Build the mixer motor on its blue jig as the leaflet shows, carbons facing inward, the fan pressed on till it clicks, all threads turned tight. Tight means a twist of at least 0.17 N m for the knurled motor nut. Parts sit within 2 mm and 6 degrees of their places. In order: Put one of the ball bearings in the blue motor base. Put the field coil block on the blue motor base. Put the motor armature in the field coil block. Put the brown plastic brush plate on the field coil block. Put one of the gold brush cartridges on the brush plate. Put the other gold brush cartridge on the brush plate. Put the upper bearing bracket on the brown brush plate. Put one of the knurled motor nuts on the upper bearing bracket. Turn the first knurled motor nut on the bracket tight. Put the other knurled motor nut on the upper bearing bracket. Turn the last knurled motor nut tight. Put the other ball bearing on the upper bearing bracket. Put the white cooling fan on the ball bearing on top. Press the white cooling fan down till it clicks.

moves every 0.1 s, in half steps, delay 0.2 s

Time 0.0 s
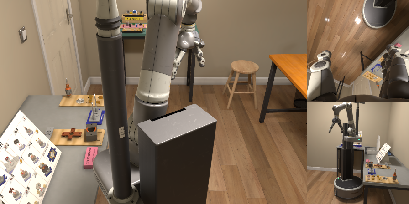C532 R540649560500600500414500449153t500408676i530590678m500590678r470590678e513555468

hold
B500500497
B500500488
B500500477
B500500465
R502500499 B500500455
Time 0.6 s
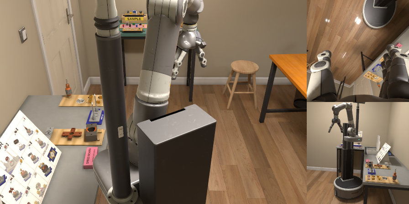C532 R544649559500600500412500452153t500408676i530590678m500590678r470590678e515555468

R502500499 B500500446
R502500499 B500500439
B500500432
R502500499 B500500428
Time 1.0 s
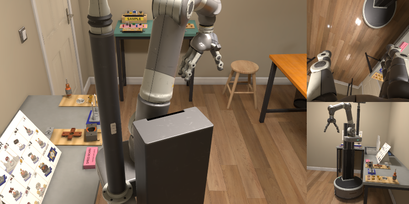C532 R564649551500600500406500467153t500408676i530590678m500590678r470590678e519555466

B500500425
B500500424
B500500424
B500500427
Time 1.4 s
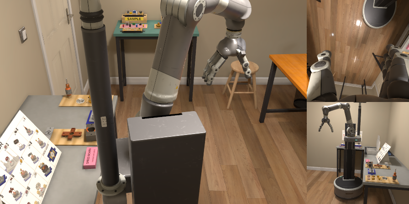C532 R589649535500600500401500489153t500408676i530590678m500590678r470590678e526555462

B500500431
B500500437
B500500443
B500500452
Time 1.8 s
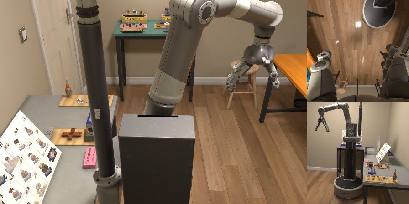C532 R608649515500600500401500511153t500408676i530590678m500590678r470590678e531555458

B500500462
R500500503 B500500473
B500500484
R497500502 B501500495
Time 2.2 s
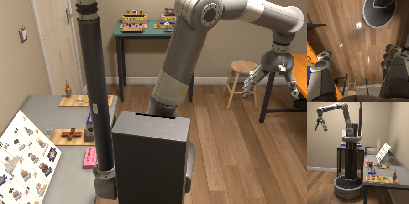C532 R617649502500600500403500523153t500408676i530590678m500590678r470590678e534555455

B505500501
B512500503
B520500504
B528500505
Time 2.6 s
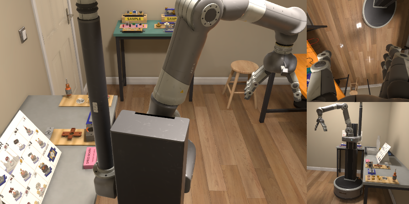C532 R618648504500600500403500524153t500408676i530590678m500590678r470590678e534555457

B535500505
B541500506
R501500502 B547500508
B552501509
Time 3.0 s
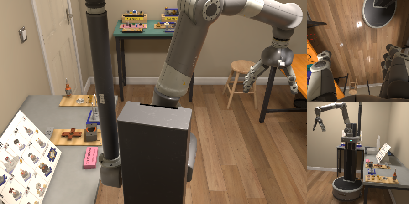C532 R621649523500600500402500522153t500408676i530590678m500590678r470590678e538555472

B557501509
B562500508
B565500508
B567501511
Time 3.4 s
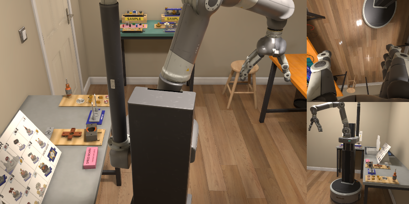C532 R624649551500600500402500519153t500408676i530590678m500590678r470590678e542555497

B569501512
B570501509
B569501509
B568501510
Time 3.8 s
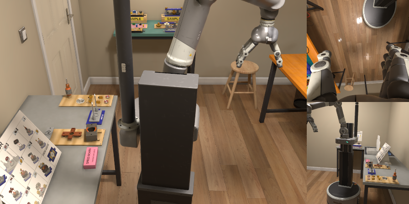C532 R627649586500600500401500516153t500408676i530590678m500590678r470590678e547555528

B567501509
B564500508
B561500508
B557501510
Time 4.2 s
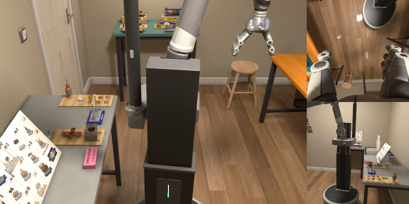C532 R629649618500600500401500513153t500408676i530590678m500590678r470590678e551555558

B552501509
B546500506
B540500504
B533500505
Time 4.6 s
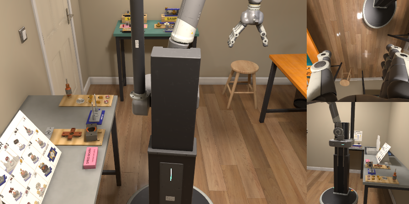C532 R630649640500600500401500511153t500408676i530590678m500590678r470590678e553555582

B526500505
B519500503
B512500502
B504500502
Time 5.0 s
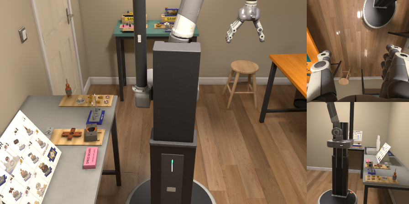C532 R630649654500600500400500510153t500408676i530590678m500590678r470590678e554555595

B501500508
B501500518
B502500531
R497500505 B503500542
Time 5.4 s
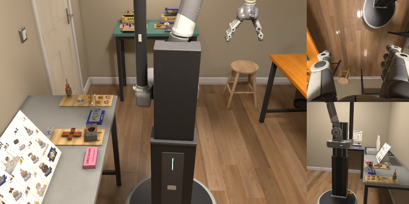C532 R628649657500600500400500507153t500408676i530590678m500590678r470590678e554555597

B505500552
B505500560
R500500503 B506500566
B506501571
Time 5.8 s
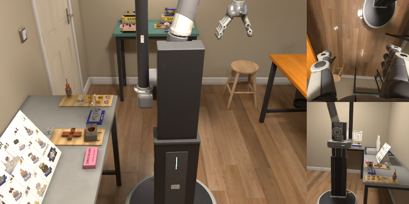C532 R614649673500600500400500492153t500408676i530590678m500590678r470590678e550555602

B506501574
B506501575
R499500498 B507501574
B506501571
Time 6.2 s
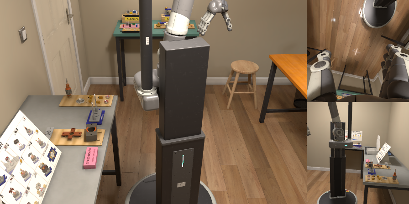C532 R589649692500600500405500469153t500408676i530590678m500590678r470590678e543555608

B505501565
B505500559
B505500550
R501500502 B504500541
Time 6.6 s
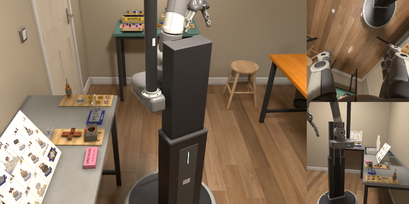C532 R563649704500600500413500451153t500408676i530590678m500590678r470590678e536555613

R503500500 B502500530
B501500518
hold
R502500499
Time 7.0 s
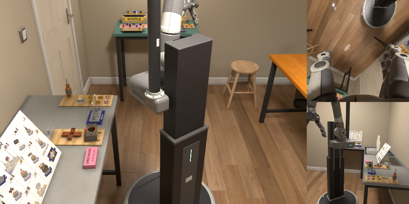C532 R551649708500600500418500442153t500408676i530590678m500590678r470590678e532555614

hold
hold
hold
hold
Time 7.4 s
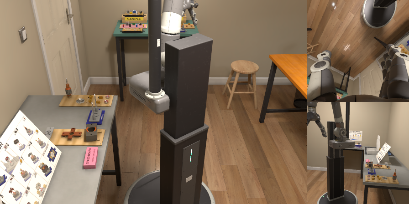C532 R551649708500600500418500442153t500408676i530590678m500590678r470590678e532555614

hold
Ri500507497r500507497
Ri500517491r500517491
Ri500523487r500523487
Ri500522486r500522486
Ri500516489r500516489
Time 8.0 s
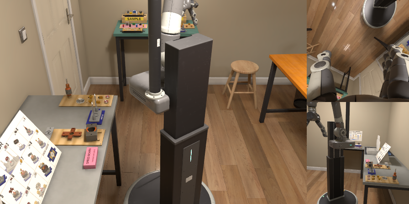C532 R551649708500600500418500442153t500408676i530601673m500590678r470601673e532555614

Ri500511492r500511492
Ri500507494r500507494
Ri500505496r500505496
R497500500
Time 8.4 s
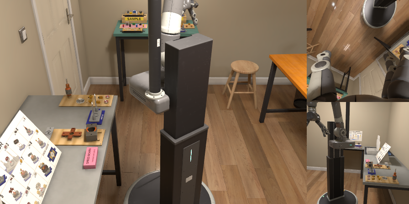C532 R551649708500600500418500442153t500407676i530621660m500590678r470621660e532555614

R484500500500498500500
R466500496500496500500
R437500494500492500500
R409500488500486500500
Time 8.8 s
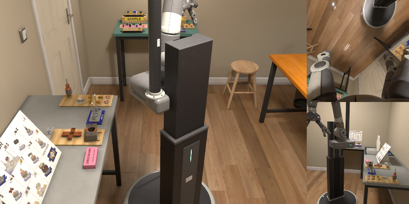C532 R547649708500600500419500441153t500407676i530625656m500590678r470625656e531555613

R381500479500482500500
R362502471500480500500
R355504459500478500500
R356506451500478500500
